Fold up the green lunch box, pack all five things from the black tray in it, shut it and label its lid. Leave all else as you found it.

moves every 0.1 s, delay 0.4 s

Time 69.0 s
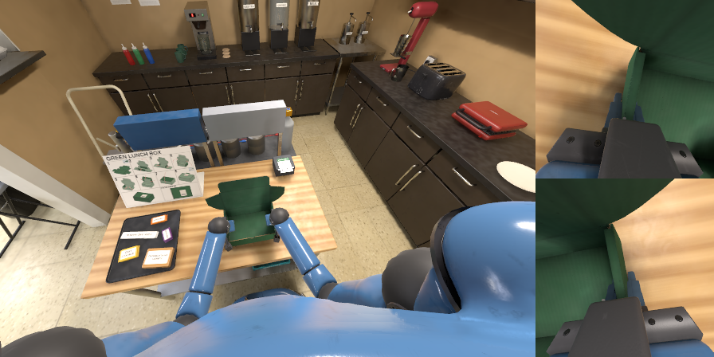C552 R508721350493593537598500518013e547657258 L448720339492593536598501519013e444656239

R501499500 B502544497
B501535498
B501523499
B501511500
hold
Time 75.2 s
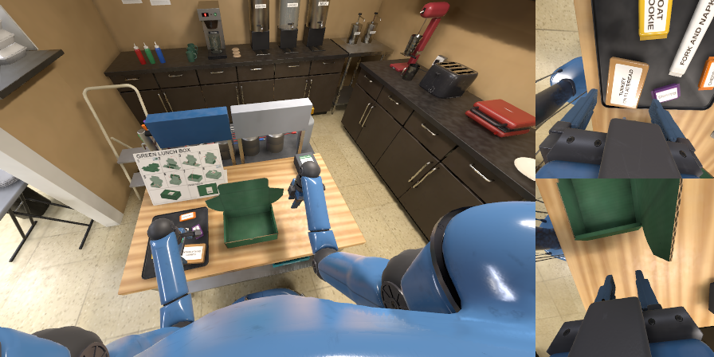C552 R530688357483599497482500598038e549652282 L412705308500600501494499600094e446657236

L501528500
L500524500
R500500500 L500517500
hold
L500501500
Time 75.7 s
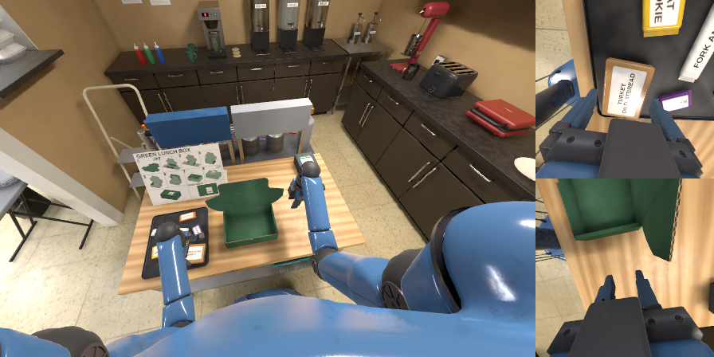C552 R530688357483599497482500598038e549652282 L413717308500600499494501600094e446657236

L500500499500500500494
hold
hold
L500499500500500500494
hold
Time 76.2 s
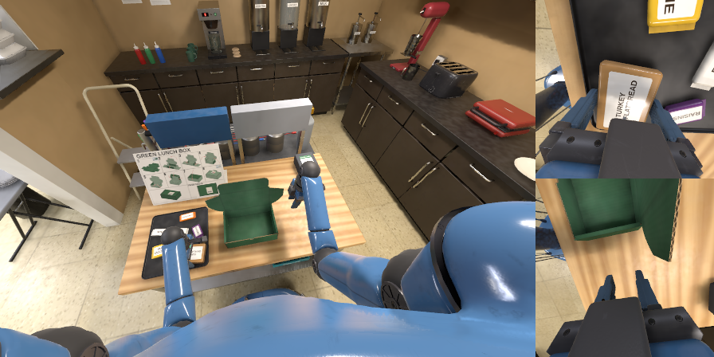C552 R530688357483599497482500598038e549652282 L413724308500600500494500600094e445657236

L500499500500500500494
hold
hold
hold
L500493500
L500486500
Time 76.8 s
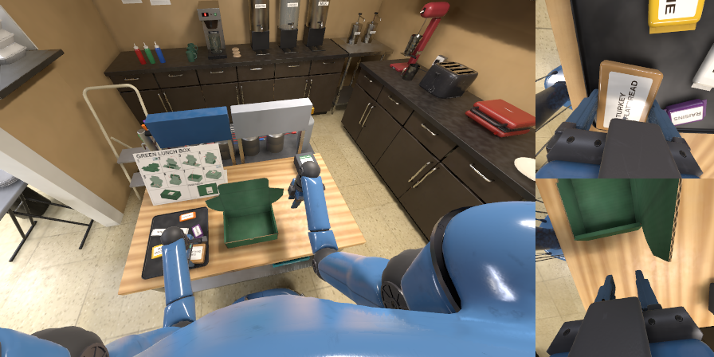C552 R530688357483599497482500598038e549652282 L413724308500600499494501600085e446657236

L501480500
L501478500
L500484500
hold
hold
hold
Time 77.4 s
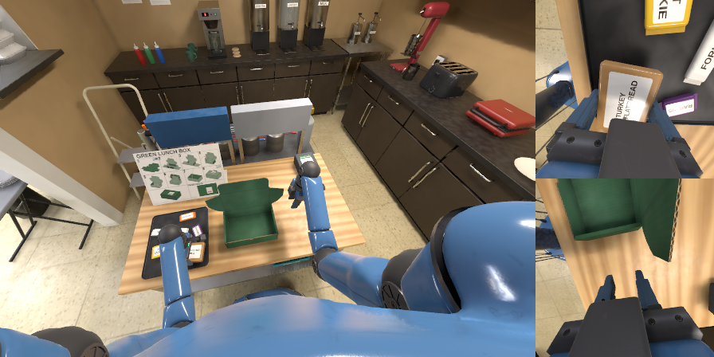C552 R530688357483599497482500598038e549652282 L413718308500600500494500600085e446657235

L508493504500507500500
L517486508500515500500
L520484509500519500500
L519484509500519499500
L519484509500518499500
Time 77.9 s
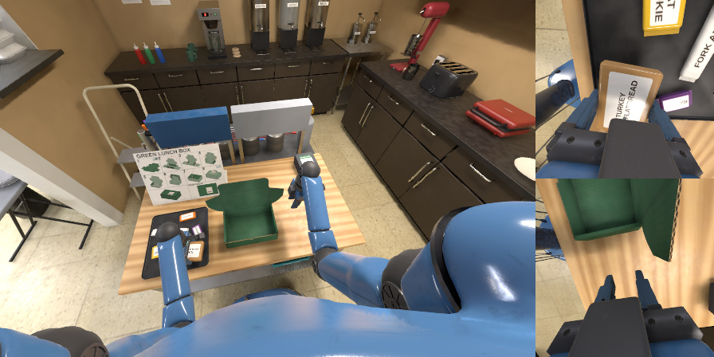C552 R531688357483599497482500598038e549652282 L414715308500600499495501600085e446657235

L520484509500518500500
L520486510500519500500
L522488510500519499500
L530491514500519499500
L538493518500519500500
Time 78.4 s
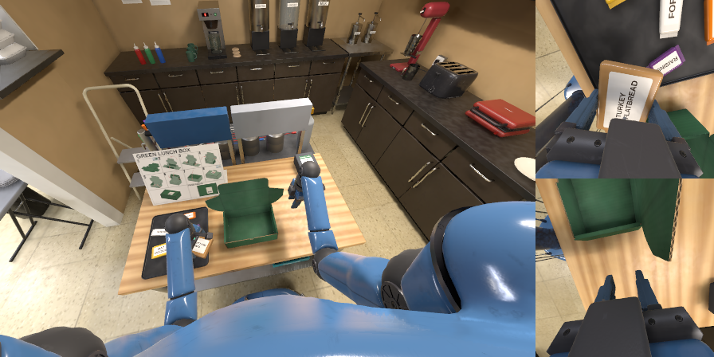C552 R530688357483599497482500598038e549652282 L424706314500600499530501595085e445657237

L542496520500518500500
L543498520500518499500
L543498520500519499500
L543498520500519499500
L543499521501518499500
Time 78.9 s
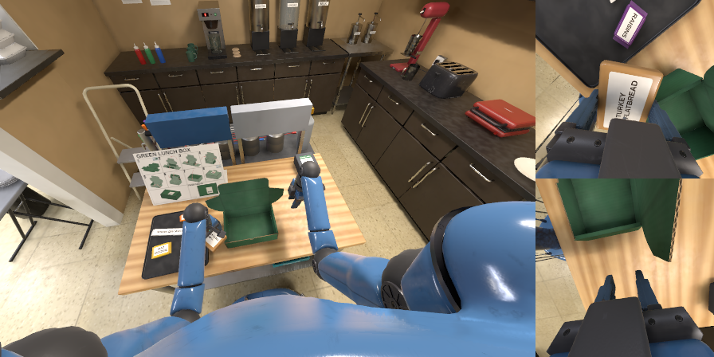C552 R531688357483599497482500598038e549652283 L441701322499600499562501578085e446656242

L543499521501518499500
L543498520500519500500
L543498520500519500500
L542500520500518499500
L538505518500517499500
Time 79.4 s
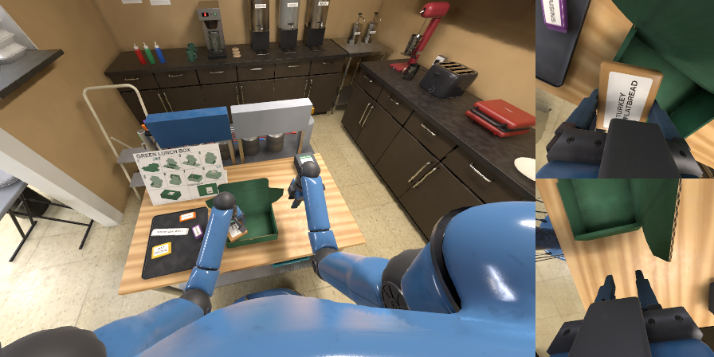C552 R530688357483599497482500598038e549652282 L465701333500600500586500552085e450654254

L524522512501511499500
L510540505
L502544500
L499538499500500500500
L499529499
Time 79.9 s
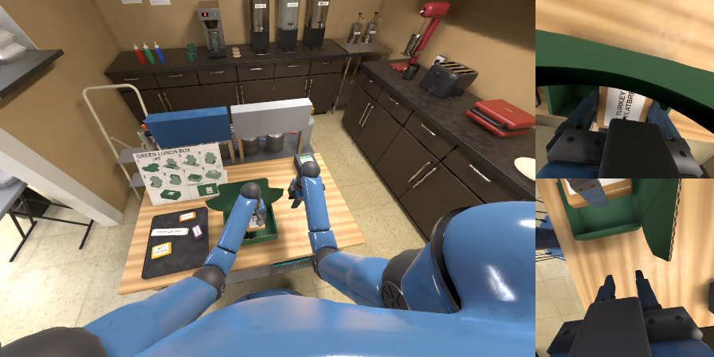C552 R530688357483599497482500598038e549652282 L487703343500600499598500520085e458649268

L499520500501500500514
L500510500
L499508499
hold
hold
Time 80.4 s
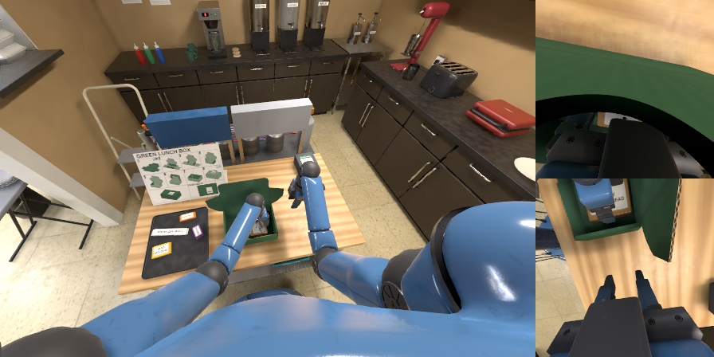C552 R531688357483599497482500598038e549652282 L488723344500600499598500518085e461647271

L500501501
hold
hold
hold
hold
